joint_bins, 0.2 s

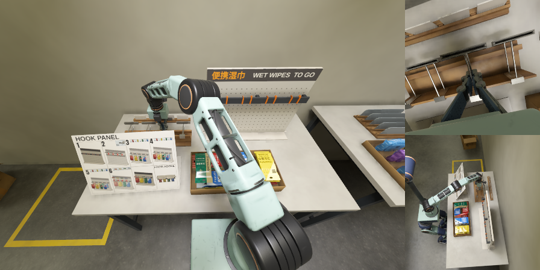R joints -22 64 23 57 -27 59 -134, 610 353 77, 9 0 -100, -1 -100 0, 3. Torso joints 322. Base. Camera -2 134 716, 66 -1 -75, -2 -100 0

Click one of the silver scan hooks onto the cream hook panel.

134 110 128 140 137 136 146 0 128 128 128 128
